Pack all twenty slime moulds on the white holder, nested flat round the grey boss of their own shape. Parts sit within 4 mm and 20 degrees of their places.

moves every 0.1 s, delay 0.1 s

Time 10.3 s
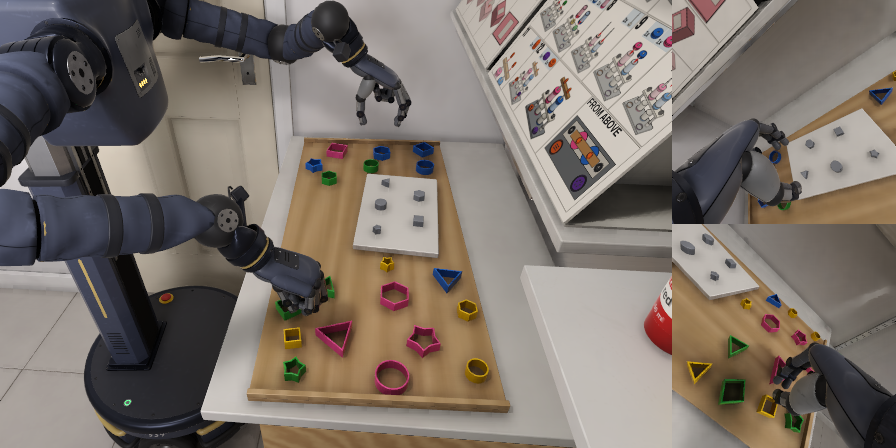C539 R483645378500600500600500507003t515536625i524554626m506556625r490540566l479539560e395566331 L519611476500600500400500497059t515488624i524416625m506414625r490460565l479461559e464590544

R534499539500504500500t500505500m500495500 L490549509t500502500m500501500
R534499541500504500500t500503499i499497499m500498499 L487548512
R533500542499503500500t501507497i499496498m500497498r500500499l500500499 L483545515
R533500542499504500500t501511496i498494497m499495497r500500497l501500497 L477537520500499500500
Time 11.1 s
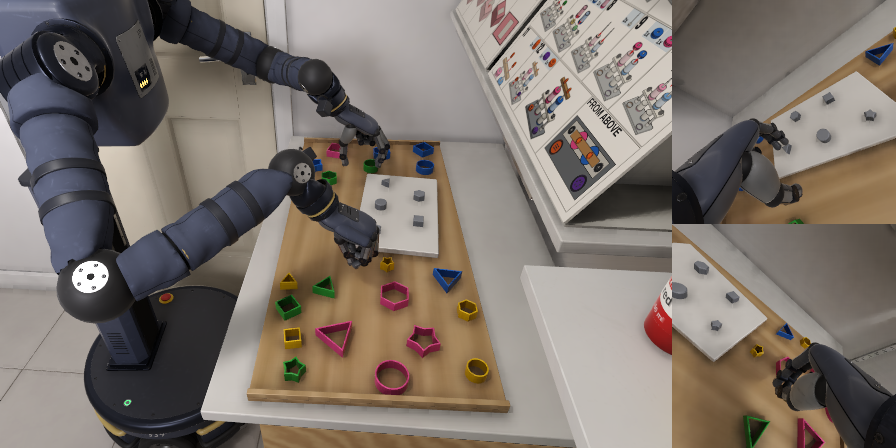C539 R502644400499600500600501500000t515543624i523550625m506550625r490540562l479540556e417606349 L511637482501600500400501497061t515491624i524416625m506415625r490460566l478461560e452607554

Rr500500497l500500498 L500502501
Rr500500497l500500498
R501501500 L501501500
R505501505500502500500t501503498i500501500m500501499r499500500 L502498495
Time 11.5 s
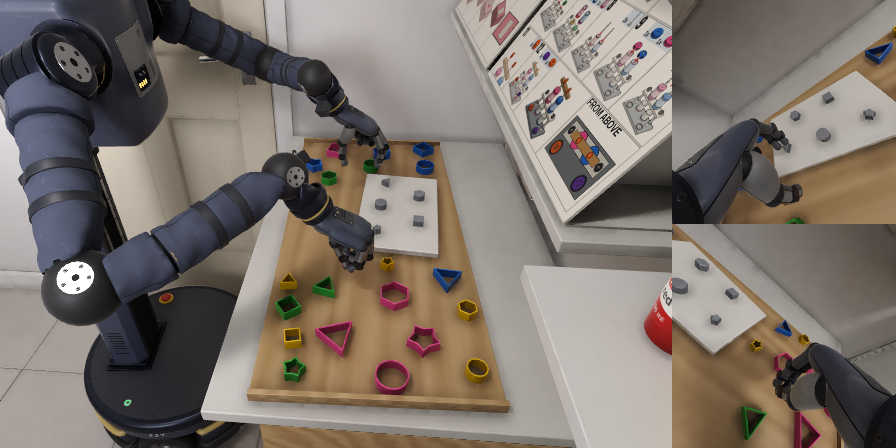C539 R502644401499600500600501500000t515543624i523550625m506550625r490540559l479540553e417606349 L511638482500600500400500498061t515491624i524416625m506415625r490460566l478461560e452607554

R512501511500505500500t501488501i502513502m501514501r500500503l500500503 L504496487
R519502514500509500500t500477501i501519501m501519501r500499504l500499503 L506495479
R523503517500512500500t500478501i500517500m500520501r500499504 L508495475
R525503520499514499500i499513499r500500502l500500502 L507495477
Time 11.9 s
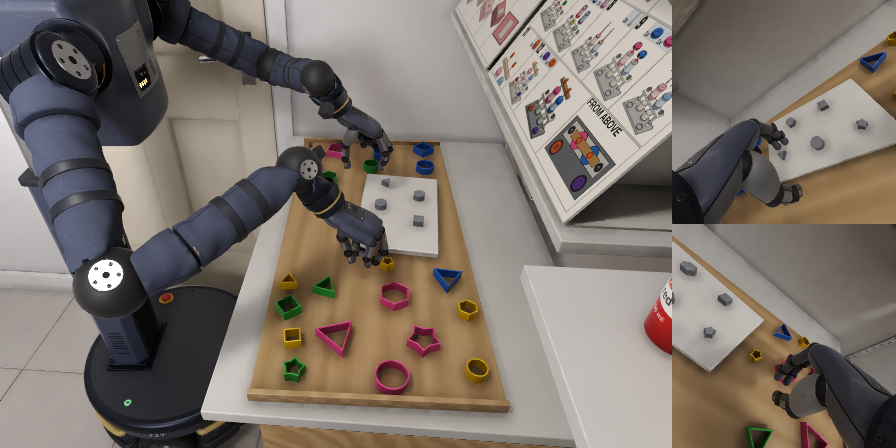C539 R510645407499600500599501488028t515525625i524567626m506568626r490539562l479539556e425612358 L513636474500600500400500498061t515491624i524416625m506415625r490460566l478461560e456606546

R526502523499515499500m500506500r500500502 L505495481
R525503522500513499500t500498500l501500502 L503497490
R521505518500511500500r500500502
R514509512499508500500l500500502 L499500500
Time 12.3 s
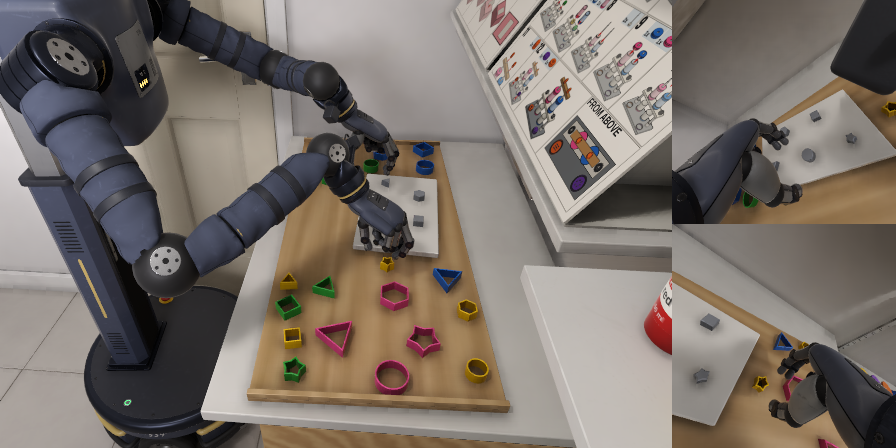C539 R521647416499600500595501468040t515519624i524574625m506574626r490539565l479539558e437617372 L515635469500600500400500498061t515491624i524416625m506415625r490460566l478461560e457605541

R507511507499505499500r500501501
R503507502500503499500
hold
hold
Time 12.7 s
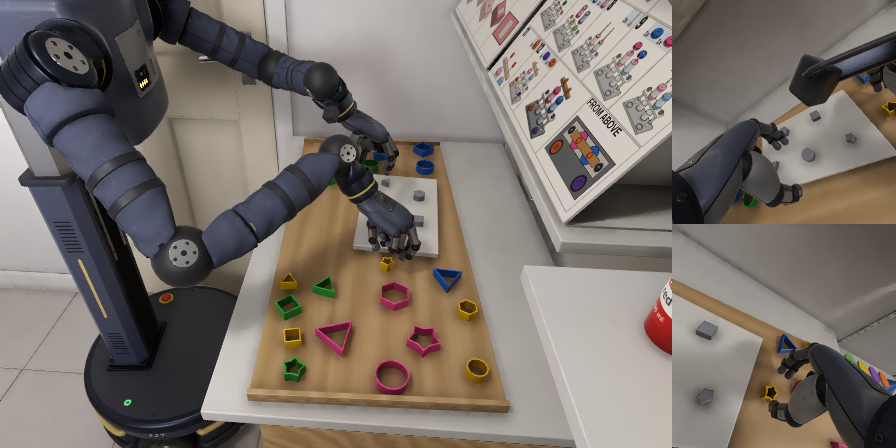C539 R523650417500600500593500463040t515519624i524574625m506574626r490540566l478539559e438618376 L515635469500600500400500498061t515491624i524416625m506415625r490460566l478461560e457605541

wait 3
R500500500
hold
R500500500
hold
hold
Le498504497
L500499499e491517490
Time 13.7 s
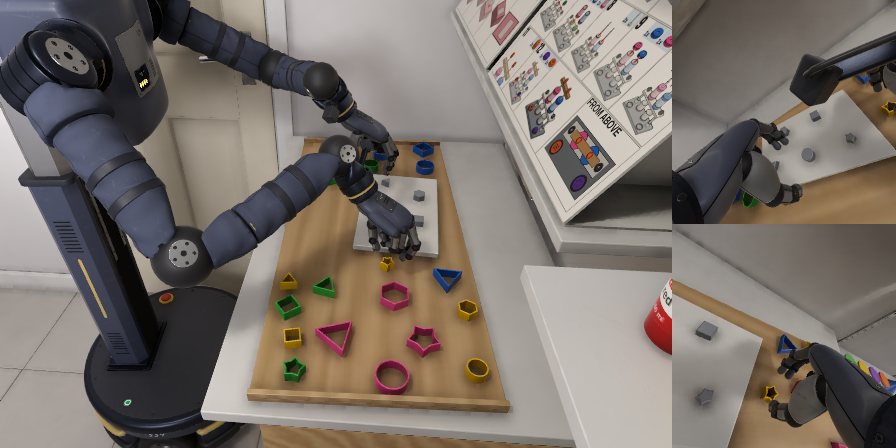C539 R523650417500600500593500463040t515519624i524574625m506574626r490540566l478539559e438618376 L515635469500600500400500498061t515491624i524416625m506415625r490460566l478461560e457605541

Le485527482
Le482529478
Le481527476
R500500500 Le480525474
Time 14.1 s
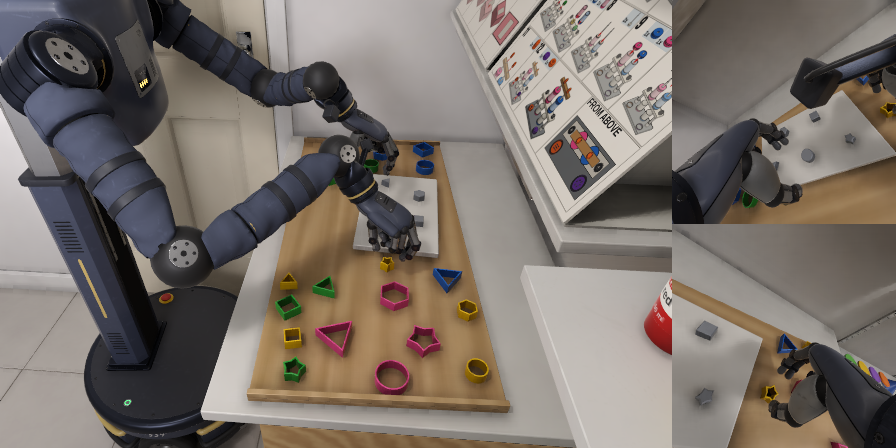C539 R523650417500600500593500463040t515519624i524574625m506574626r490540566l478539559e438618376 L515635468500600499400500498061t515491624i524416625m506415625r490460566l478461560e449618531

Le479522472
Le479519470
Le482514474
L500501500
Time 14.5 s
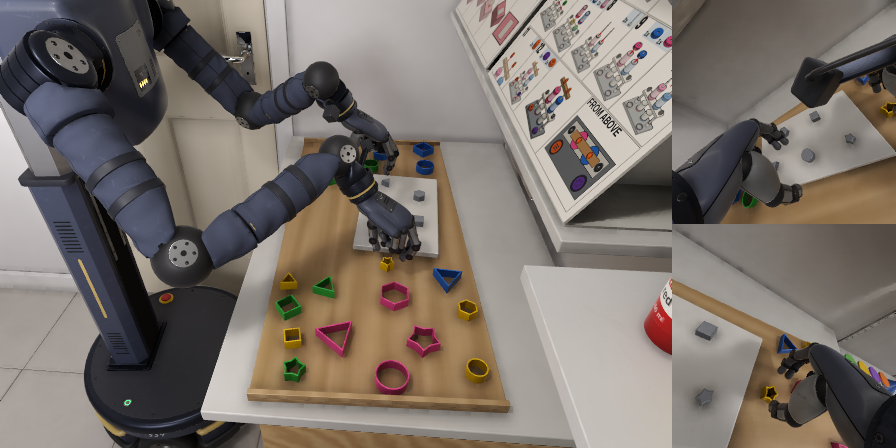C539 R523650417500600500593500463040t515519624i524574625m506574626r490540566l478539559e438618376 L515635468500600499400500498061t515491624i524416625m506415625r490460566l478461560e443625521

hold
hold
hold
R499501500t500501500i500499500m500498500 L499500501
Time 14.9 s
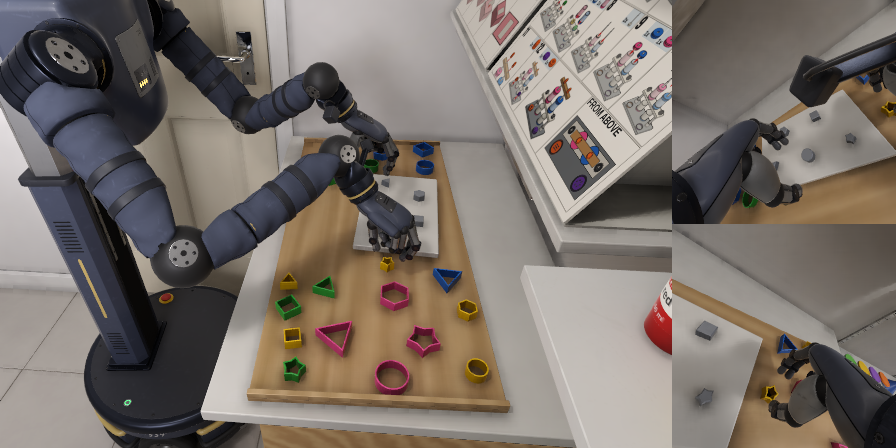C539 R523650417500600500593500463040t515519624i524574625m506574626r490540566l478539559e438618376 L515635469500600500400500498061t515491624i524416625m506415625r490460566l478461560e440626518

R499509500t500505500i500495500m500494500 L494503507e498503511
R498517501t500505500 L489507514e497505523
R498519502t500505500i500495500m500494500e496503500 L485510521e496504534
R500517501t500504500i500495500m500494500 L482512526e494502542
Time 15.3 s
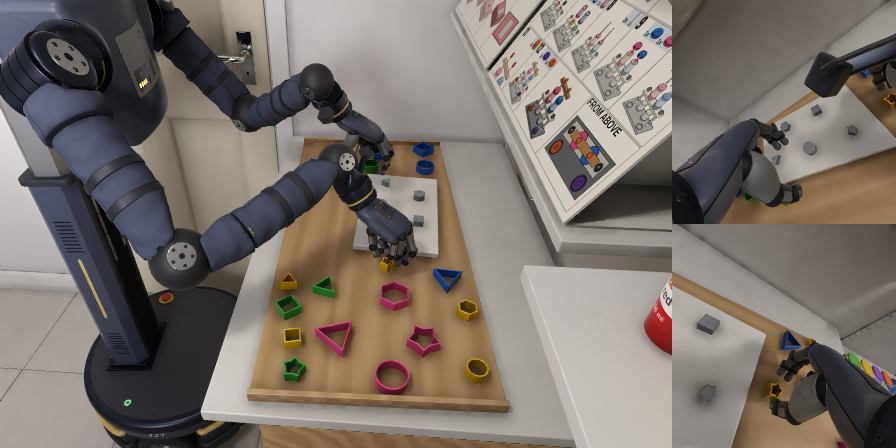C539 R522656418500600500593500463029t515524624i524569625m506568626r490540566l478539559e437619376 L511638474501600500400501498061t515491624i524416625m506415625r490460566l478461560e439628528

R500509500t500504500i500495500m500494500 L478514530500499500500e491501548
Rt500504500i500495500m500494500 L476515532e484504545
Rt500504500i500495500m500494500 L475514533e477507537
R500500499t500505500i500495500m500494500 L476512531500500501500
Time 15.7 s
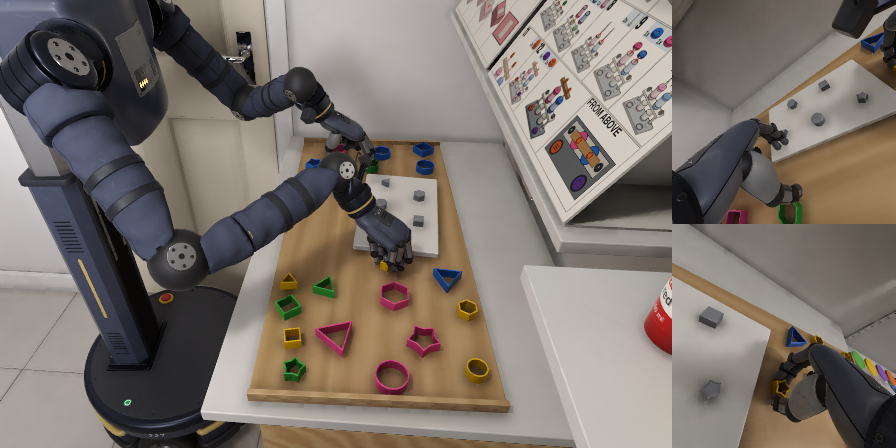C539 R522659418500600500593500463018t515529624i524563626m506561626r490540566l478539559e436620376 L500644488501600500400501497061t515491624i524416625m506415625r490460566l478461560e432630547

Rt500505500i500494500m500494500 L480509528
Rt499500500i500494500m500499499 L483507523500499501500
Rt500505498i499498499m500497498 L488509515
R500499500t501510497i499498498m499495497r500501498l501500498 L494511509
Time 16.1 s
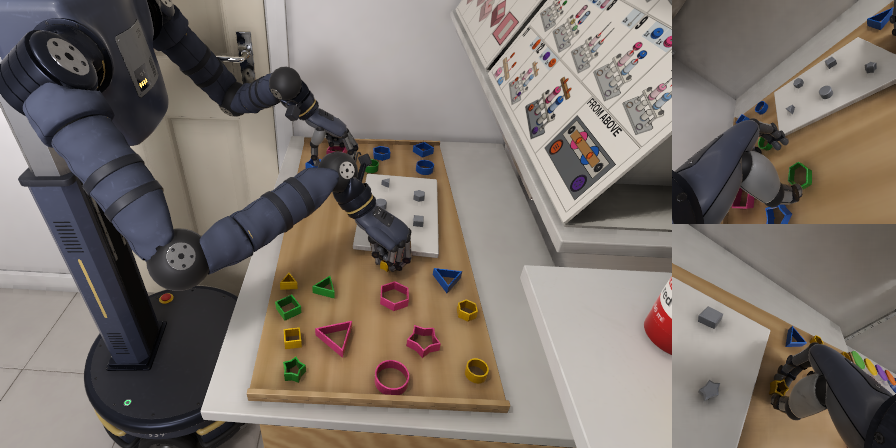C539 R522659418500600500593500463015t515528625i524559626m507558626r490540566l478539559e436620376 L493647498500600500400500496061t515491624i524416625m506415625r490460566l478461560e424631555

R500492500t502515496i499497498m499494497r500500497 L498508504
R500482501l501501497
R500475503500498500500t500512497i499495498r500500497
R499473507500495500500t500511497m500493497r500500497l501500498
